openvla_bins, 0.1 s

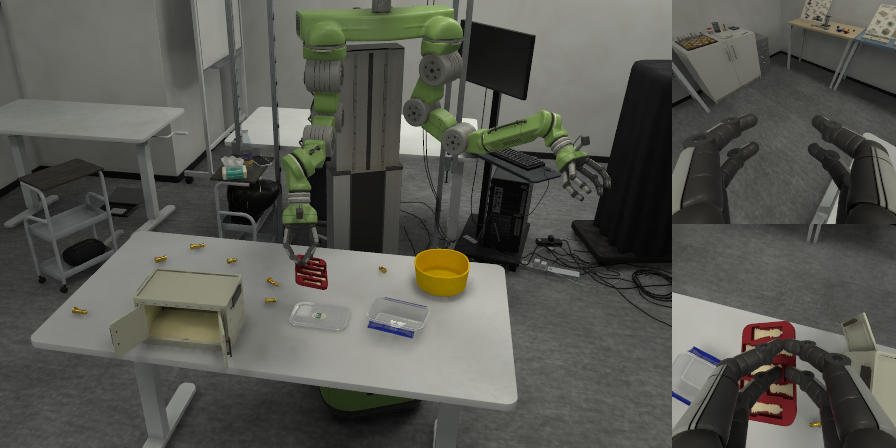R -93 95 1628, 3 100 0, -100 3 -8, 0, tips 18 -6 146, 18 7 146, -18 8 146, -18 -9 147. L 739 -96 1744, 40 82 -42, -88 22 -41, 60, tips 18 38 147, 18 -37 146, -18 -37 146, -18 37 146. Base. Camera 1130, 0 -89 -46

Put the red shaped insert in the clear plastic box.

147 128 129 128 113 119 0 128 128 128 128 128 128 128 128 128 128 128 128 128 128 128 128 128 128 122 128 128 128 128 128 128 128 128 128 128 128 128 128 128 128
